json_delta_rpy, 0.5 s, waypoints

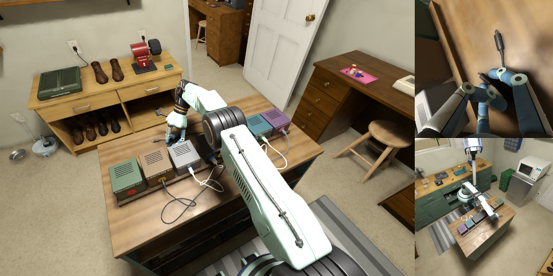R 611 99 878, -29 54 -79, 37 -70 -61, 29, tips 0 29 102, 17 8 146, -18 9 146. Base. Camera 43 176 1527, 60 -28 -75, -43 -90 0

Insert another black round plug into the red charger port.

{"arm": {"position": {"x": -0.2, "y": 0.5, "z": -3.2}, "rotation": {"roll": -0.1, "pitch": 0.1, "yaw": 0.0}, "grip": 0.04, "index": {"index_x": -18.9, "index_y": -3.2, "index_z": -0.5}, "middle": {"middle_x": 10.9, "middle_y": 1.1, "middle_z": 0.8}}, "base": {"forward": -0.1, "left": 0.1, "turn_left": 0.0}}
